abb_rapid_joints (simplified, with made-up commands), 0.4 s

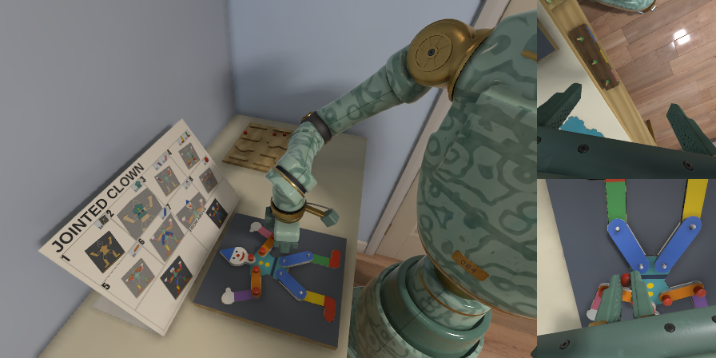R joints 24 41 -30 120 99 -138 133, 377 -259 68, -1 0 -100, 60 80 -1, 13. L joints 107 32 -111 115 -114 86 -124, 412 119 178, 0 0 -100, 0 100 0, 110. Torso joints 336. Base. Camera 596 7 603, -39 -61 -69, -85 53 1
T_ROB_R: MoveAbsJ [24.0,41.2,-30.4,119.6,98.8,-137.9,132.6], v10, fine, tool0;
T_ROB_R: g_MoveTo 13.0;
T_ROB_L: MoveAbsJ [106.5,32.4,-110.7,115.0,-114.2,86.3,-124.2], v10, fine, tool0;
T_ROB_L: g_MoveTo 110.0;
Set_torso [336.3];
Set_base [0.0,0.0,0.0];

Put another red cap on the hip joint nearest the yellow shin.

T_ROB_R: MoveAbsJ [30.5,32.7,-34.7,111.4,96.0,-140.0,133.5], v150, fine, tool0;
T_ROB_R: g_MoveTo 0.0;
Set_base [0.0,0.1,0.0];
